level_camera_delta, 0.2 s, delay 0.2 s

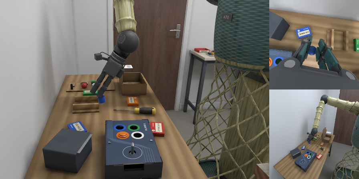R -139 342 810, -51 86 -6, 1 7 100, 23. Base. Camera 495, 1 38 92, 100 -3 0

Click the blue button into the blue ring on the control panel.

R554499417500462517494 B500500500
